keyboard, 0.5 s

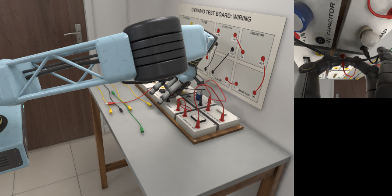R 122 445 928, -34 90 26, -77 -11 -63, 4, tips 0 -15 158, 30 102 173, 0 12 161, -30 102 173. Camera 503, 0 46 89, 100 0 0

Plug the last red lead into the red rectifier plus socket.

> r3 z15 thumb 0 -12 5 index 0 12 -9 middle 0 18 8 ring 0 14 -11
